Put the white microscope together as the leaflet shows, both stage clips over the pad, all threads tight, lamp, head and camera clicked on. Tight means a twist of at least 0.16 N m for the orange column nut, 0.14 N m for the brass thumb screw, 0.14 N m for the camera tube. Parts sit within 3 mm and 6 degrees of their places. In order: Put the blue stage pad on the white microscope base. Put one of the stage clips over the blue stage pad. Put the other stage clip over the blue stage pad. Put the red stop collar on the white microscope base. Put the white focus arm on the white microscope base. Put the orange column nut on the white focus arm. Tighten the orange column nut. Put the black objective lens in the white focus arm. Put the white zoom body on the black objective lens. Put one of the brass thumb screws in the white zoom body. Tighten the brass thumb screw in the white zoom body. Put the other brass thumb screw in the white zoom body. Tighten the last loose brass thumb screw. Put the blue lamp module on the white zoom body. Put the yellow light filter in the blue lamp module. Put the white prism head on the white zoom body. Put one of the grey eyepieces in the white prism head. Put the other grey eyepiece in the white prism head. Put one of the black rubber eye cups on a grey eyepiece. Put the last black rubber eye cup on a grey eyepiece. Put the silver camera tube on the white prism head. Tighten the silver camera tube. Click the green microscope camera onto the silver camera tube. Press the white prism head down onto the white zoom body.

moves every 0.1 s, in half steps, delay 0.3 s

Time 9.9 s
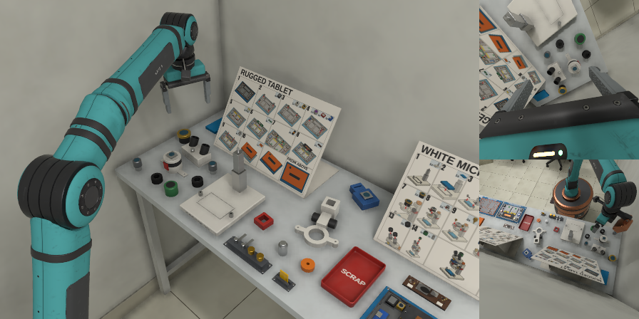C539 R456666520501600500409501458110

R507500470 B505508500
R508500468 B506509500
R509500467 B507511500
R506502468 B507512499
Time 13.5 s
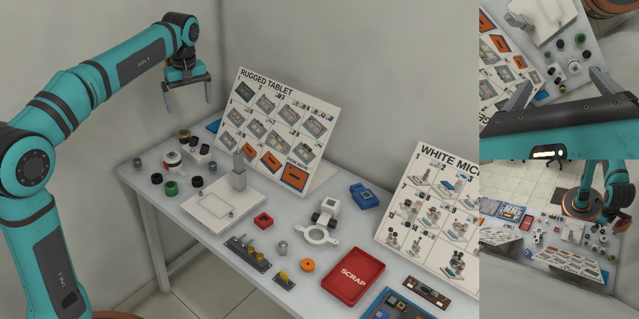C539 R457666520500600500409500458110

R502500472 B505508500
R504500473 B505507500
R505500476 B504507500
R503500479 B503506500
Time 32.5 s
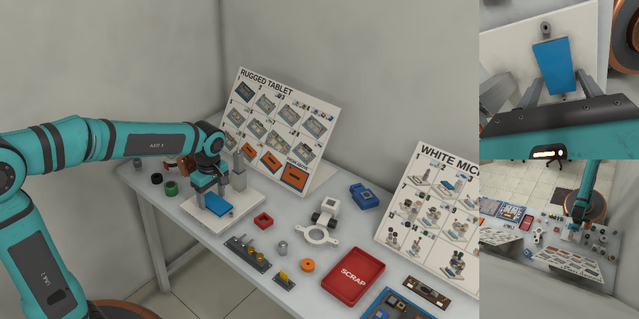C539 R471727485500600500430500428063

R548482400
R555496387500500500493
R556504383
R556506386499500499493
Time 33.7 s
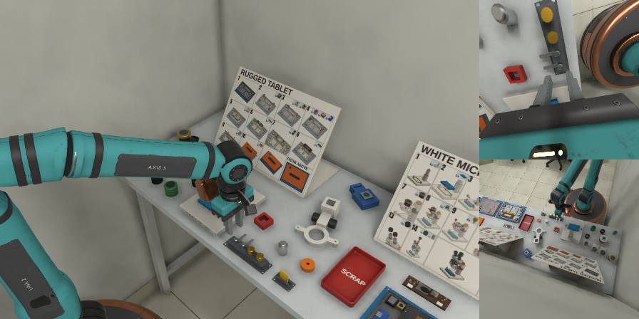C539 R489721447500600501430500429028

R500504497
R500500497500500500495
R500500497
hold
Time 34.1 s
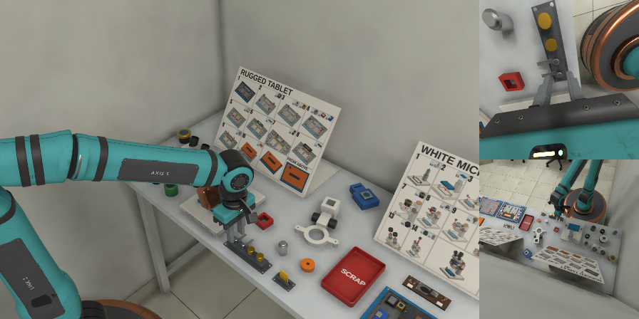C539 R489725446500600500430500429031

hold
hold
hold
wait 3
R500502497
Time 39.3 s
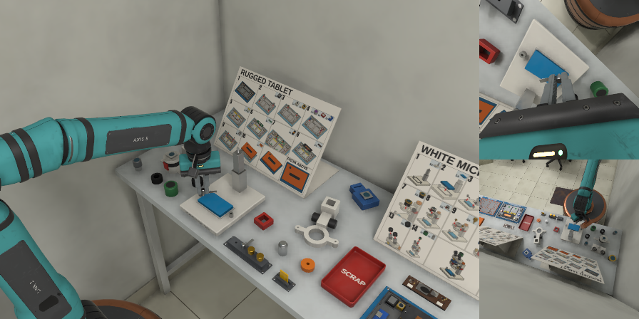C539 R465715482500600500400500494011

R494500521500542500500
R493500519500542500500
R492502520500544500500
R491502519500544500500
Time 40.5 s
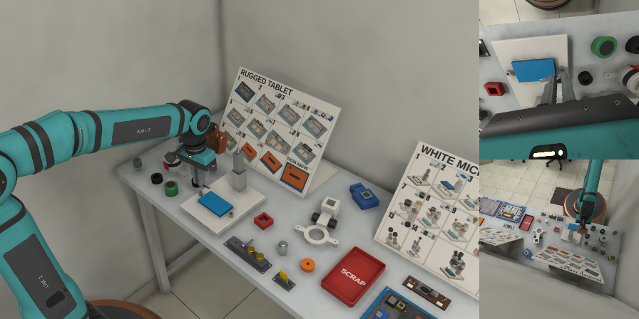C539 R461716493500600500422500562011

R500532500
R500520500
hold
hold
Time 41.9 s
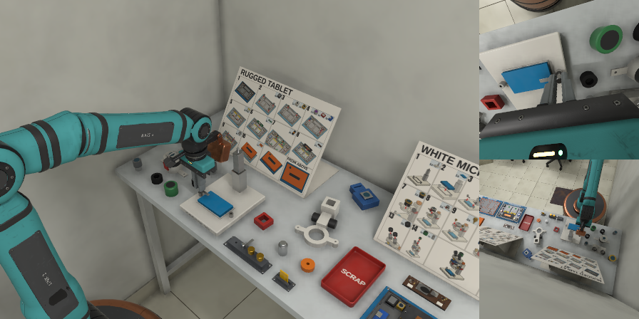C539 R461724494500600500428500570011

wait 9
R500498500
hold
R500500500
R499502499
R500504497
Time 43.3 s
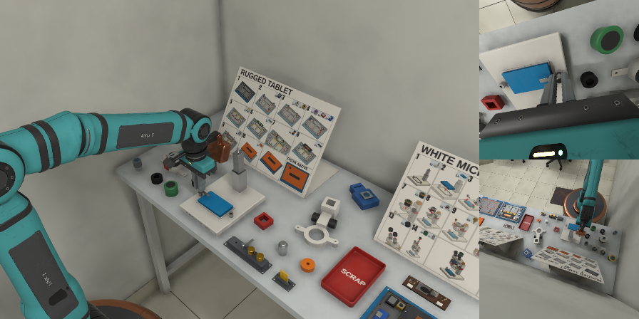C539 R461724494500600500428500570011

hold
R500502497
hold
hold
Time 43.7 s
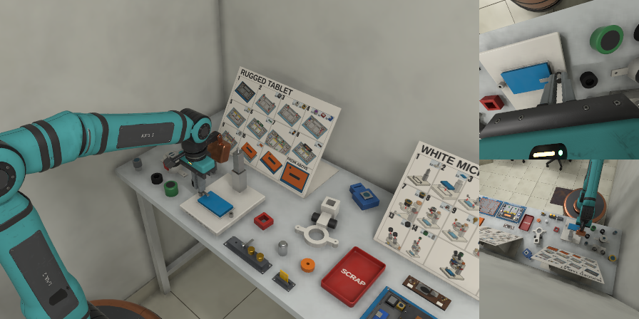C539 R461724494500600500428500570011

R500500497
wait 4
R500502497
R500504497
R500506497
R500506497
R499508499
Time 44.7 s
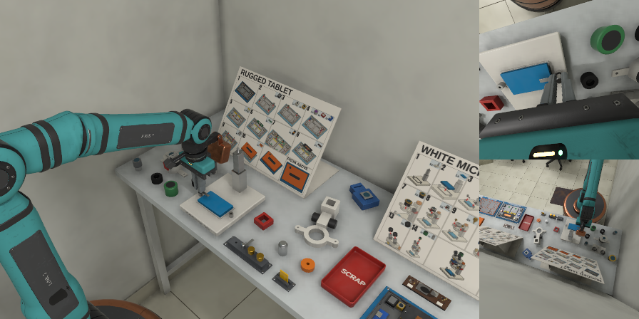C539 R461725494500600500428500570011

R499508499
R500508497
R500506497
R500506497
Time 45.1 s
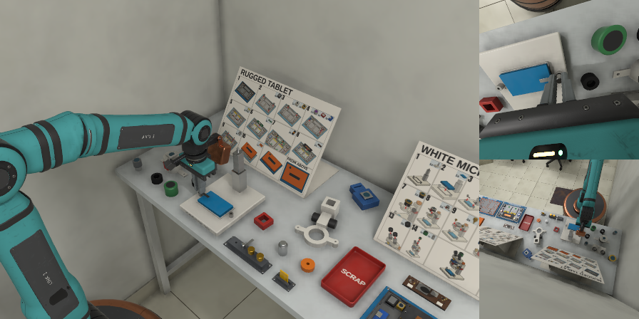C539 R461726494500600500428500570011

hold
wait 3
R500504497500500500513
R500502497
hold
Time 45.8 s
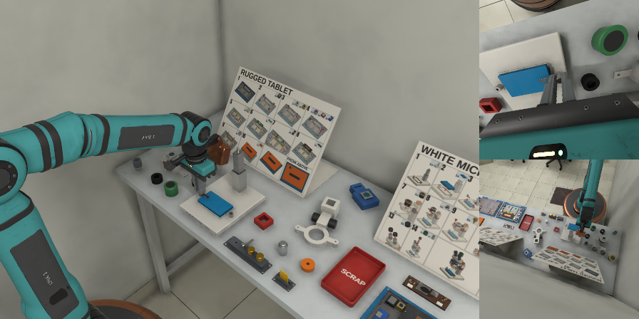C539 R461726494500600500428500570011

R500496497
hold
hold
hold
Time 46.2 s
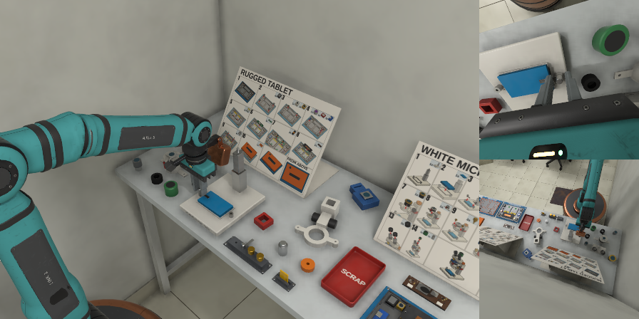C539 R461727494500600500428500570024

R500484497
R499468496
R500450492500504500500
R499444484500510500500
R499454473500516500500
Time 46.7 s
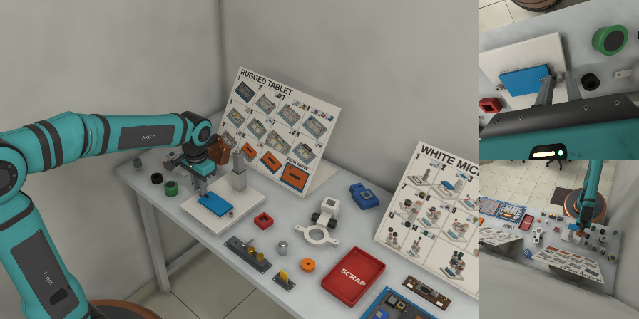C539 R461726494500600500428500570024

R497468463500522500500
R496480452500530500500
R496486444500536500500
R496488438500540500500
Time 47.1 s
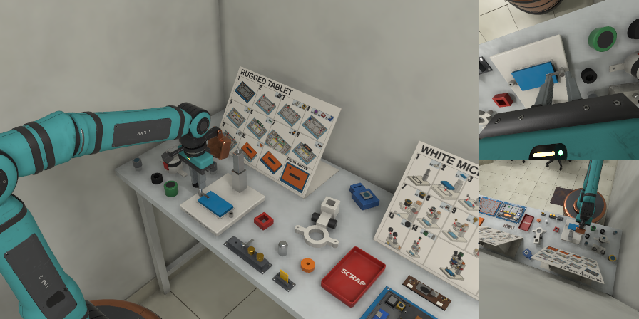C539 R461717491500600500434500575024

R498488434500542500500
R500490436500544500500
R505490437498544499500
R512494437498544499500
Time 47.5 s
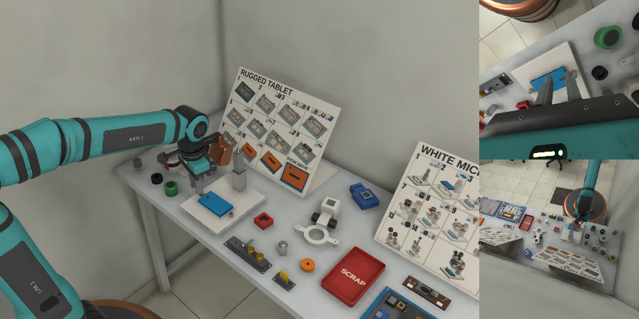C539 R461715482500600500449500586024

R520496439498542499500
R529500442500542500500
R540500448500542500500
R546502452500544500500
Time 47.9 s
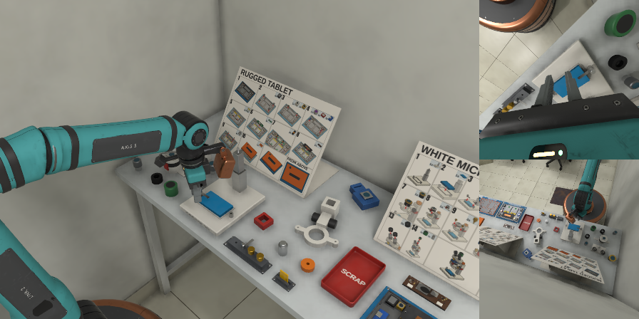C539 R462714472500600500472500596024

R548504454498544500500
R549506455498544500500
R550508454500544500500
R549506453500542500500
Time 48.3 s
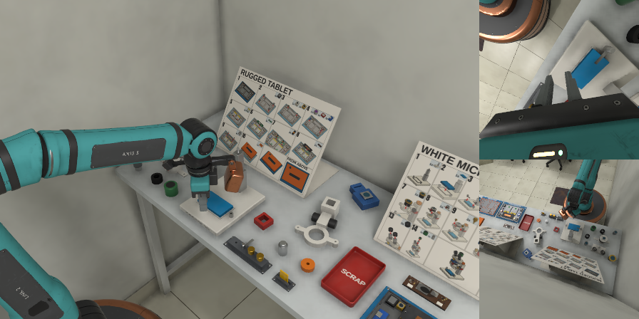C539 R469714463500600500500500600024

R548504453500542498500
R548502452500542498500
R550504452499544498500
R550506452500544500500
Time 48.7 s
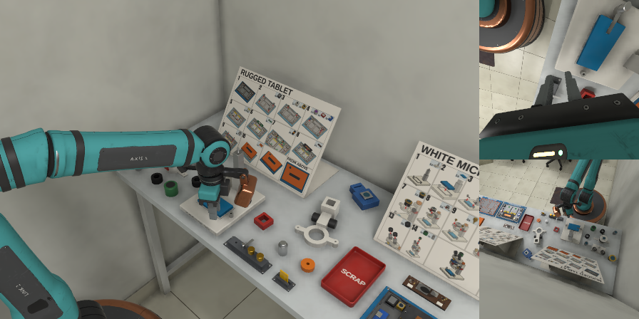C539 R476715457499600500522500598024

R551506454498544501500
R548506457498540501500
R544506460499538498500
R540510462499534498500
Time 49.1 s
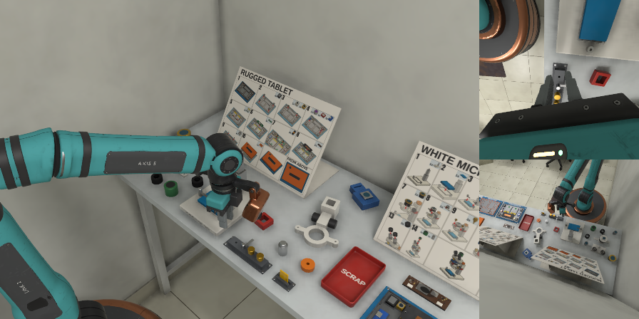C539 R485716448500600501549500587024

R534518466499530498500
R526534474500522500500
R514546483500514500500
R506544489
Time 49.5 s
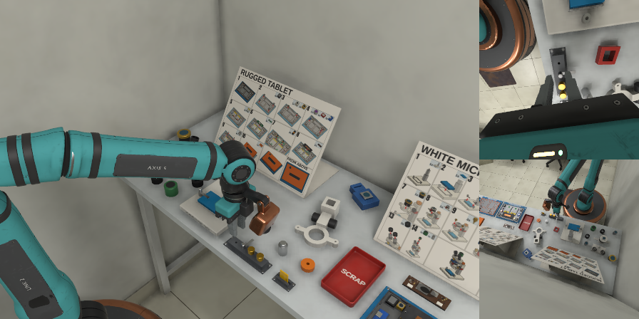C539 R491717443500600500564500577024

R503536494
R501522496
hold
hold
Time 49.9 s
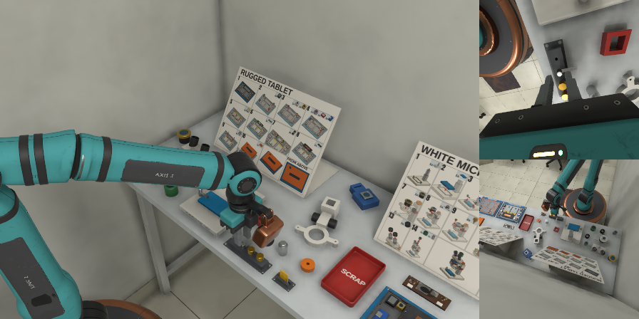C539 R494724440500600500570500571024

hold
hold
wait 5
R499508499500500500496
R499516499
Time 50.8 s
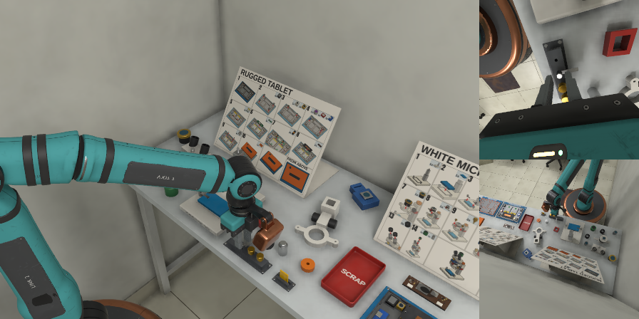C539 R494726440500600500570500571024

R500522500
R501520499500502500500
hold
hold
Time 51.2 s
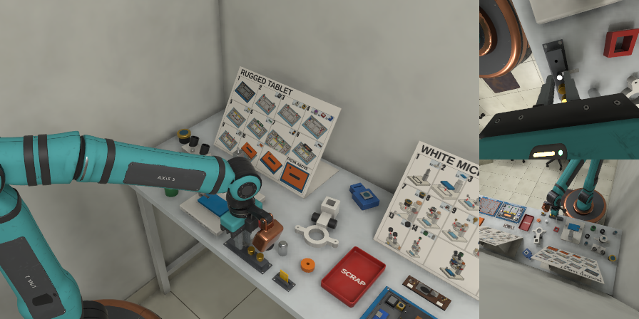C539 R494728441500600500570500571020

R500502497500500500503
hold
R500502497500500500495
hold
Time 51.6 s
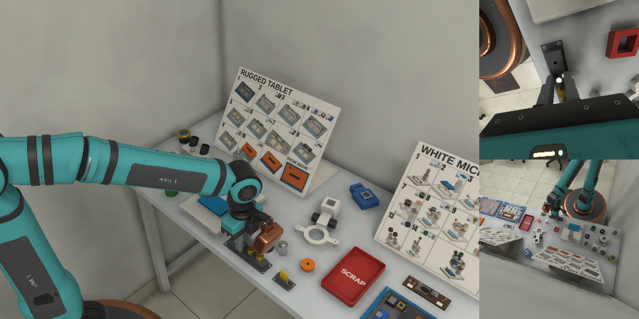C539 R494729441500600500571500571020

R499500499
hold
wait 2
R500500497500500500496
hold
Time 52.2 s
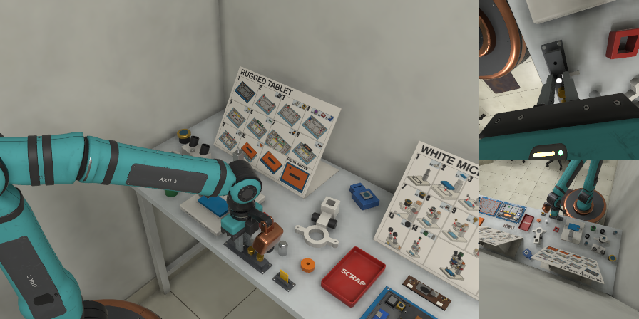C539 R494730441500600500571500571018

R500500497500500500496
hold
R500500497501500499497
hold
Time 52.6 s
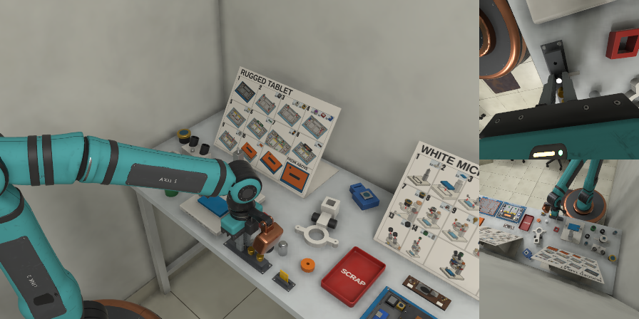C539 R494730441500600499571501571011

hold
hold
R499484499501500501500
R497466500
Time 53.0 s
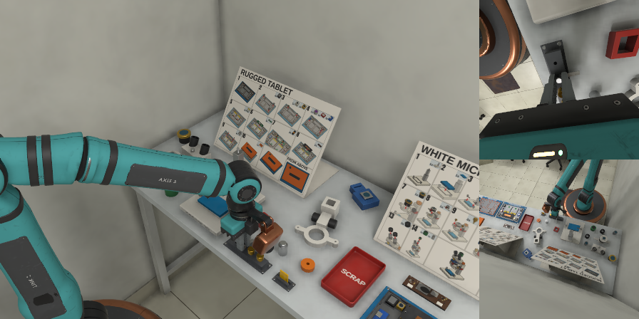C539 R494730441500600500571500571011

R497446500501498501500
R497436500500494500500
R499444504500486500500
R497460508500478500500
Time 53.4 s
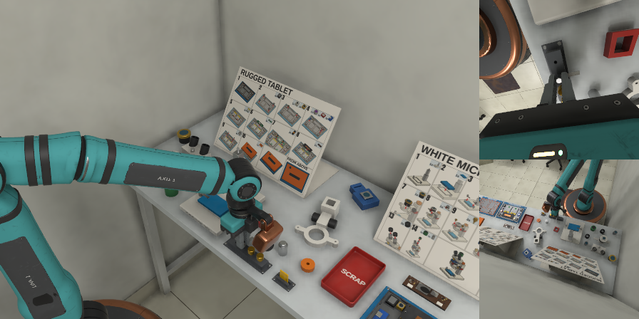C539 R494725441500600500570500571011

R495478513500470500500
R495488515500464500500
R494494518500460500500
R493496517501458502500
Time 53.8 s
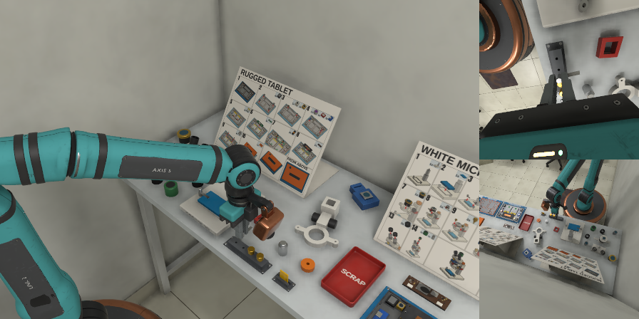C539 R494718442500600500562500578011

R493496519501456502500
R493496520500456500500
R494496520500456500500
R493496520502456499500
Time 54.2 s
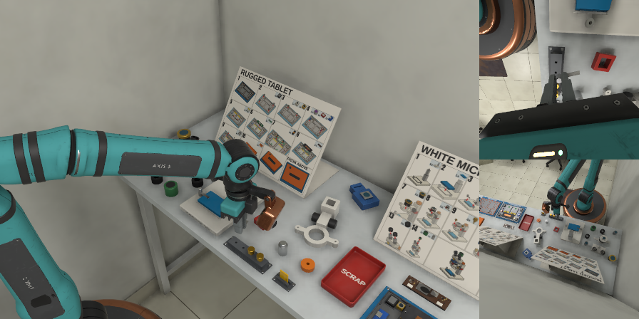C539 R493717445500600500545500589011

R493496517502456499500
R492496518502456500500
R493496518500456500500
R492496517500456500500
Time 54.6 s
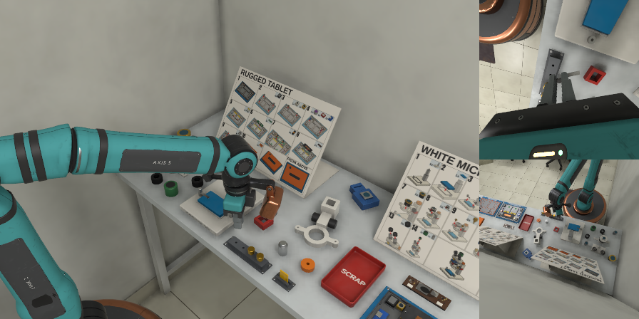C539 R492716449500600500521500598011

R493496518500456500500
R492496522502456500500
R492498525502456500500
R492500529502456500500
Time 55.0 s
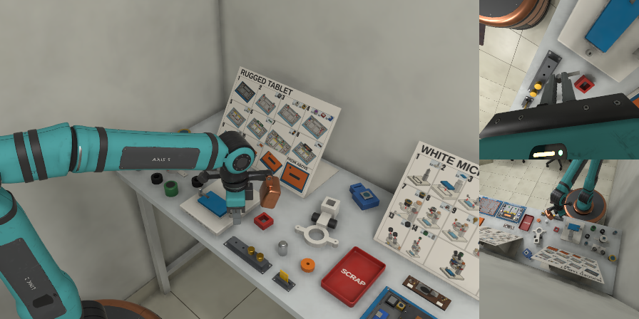C539 R490716453500600500492500600011

R491502533500456500500
R490502537500456500500
R489504537500456500500
R488504538502456501500
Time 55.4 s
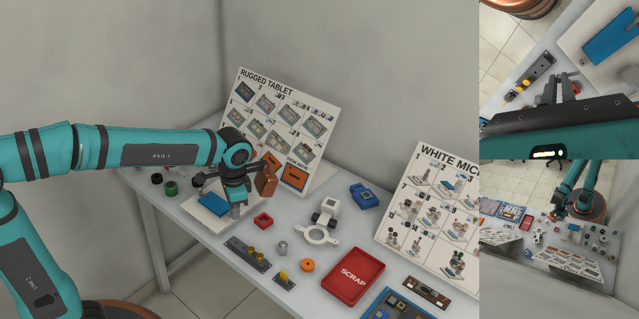C539 R489715457500600500470500595011

R490502538502458501500
R492502534502462501500
R493502529500466500500
R494506525500472500500
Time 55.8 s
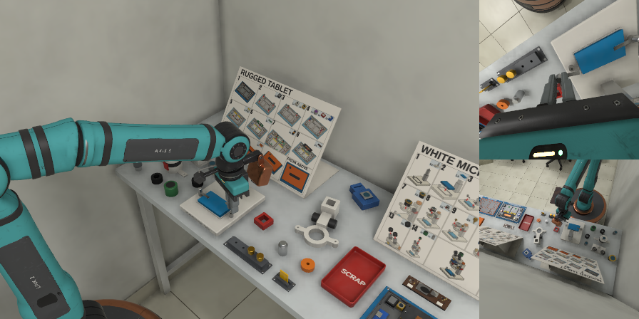C539 R487716465500600500444500583011

R496520517500480500500
R499532513501486501500
R500538506
R499532501
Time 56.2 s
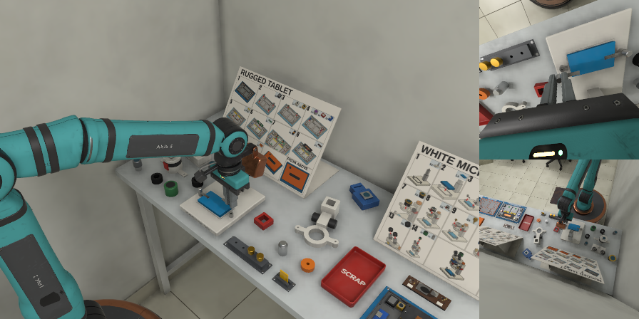C539 R486717469500600500432500573011

R497520497
hold
hold
hold
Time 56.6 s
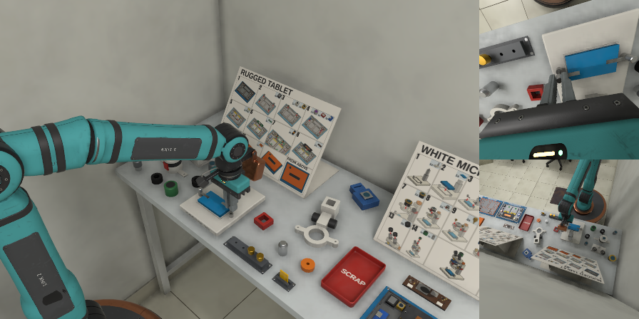C539 R486723471499600500428500570011

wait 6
R497500497
hold
R496502496
R499502496
hold
